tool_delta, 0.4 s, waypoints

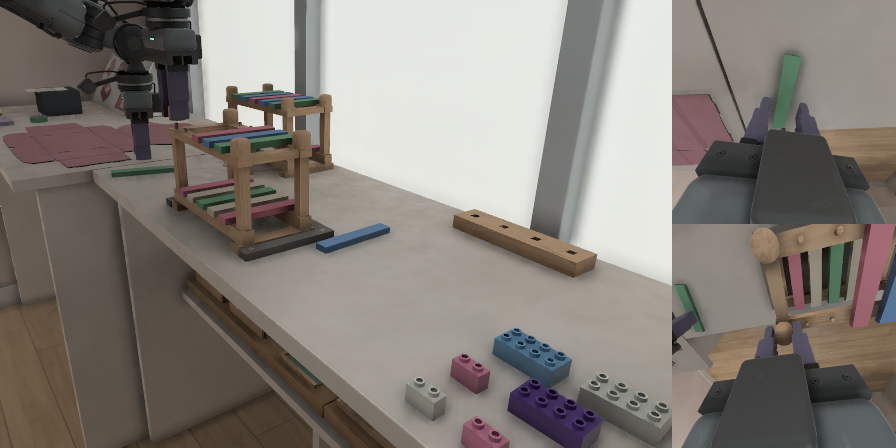R -253 143 848, 0 100 0, 61 0 -79, 25. L -388 261 1051, 0 100 0, 39 0 -92, 38. Base. Camera 308, 1 36 93, 100 -2 0

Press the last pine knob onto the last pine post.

R498501507500500500475 B500500500
